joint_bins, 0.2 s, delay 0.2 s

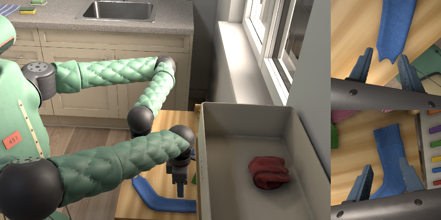R joints 117 22 -118 105 -73 66 62, 734 30 81, 6 1 -100, 21 -98 0, 44. L joints 84 44 -80 131 88 -92 41, 573 87 66, 4 -8 -100, -70 -71 3, 43. Torso joints 463. Camera 897 -751 933, -23 79 -56, 96 29 3

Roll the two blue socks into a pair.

125 127 127 126 127 128 127 103 125 127 126 128 123 130 128 99 128
